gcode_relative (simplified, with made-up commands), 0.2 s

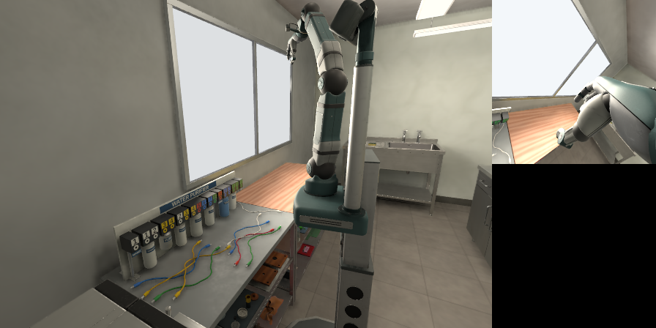R 248 -263 977, 25 -27 -93, 42 -84 35, 42, tips 15 6 121, 15 83 118, 6 44 75. Base. Camera -1 1002 768, 36 -90 -25, -93 -37 -4

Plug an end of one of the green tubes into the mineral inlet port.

G91 G1 X37.5 Y-3.5 Z-35.6 A3.6 B0.8 C3.5 S28.8
M100 (thumb) 0.1 6.8 -7.8
M100 (index) 0.7 -7.0 -3.4
